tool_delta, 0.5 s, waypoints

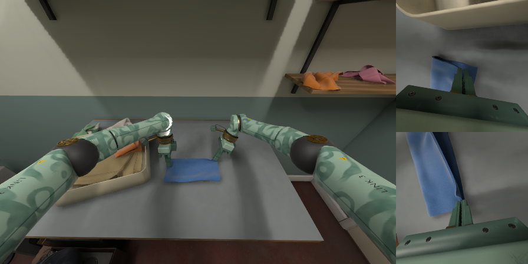R 90 526 426, -41 89 -19, 5 23 97, 3. L -141 523 391, 1 97 -24, -4 24 97, 3. Base. Head 0 40. Camera 557, 0 64 77, 100 0 0

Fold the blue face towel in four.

R500498502500500500497 L501492506500500500498 B500500500 E499499
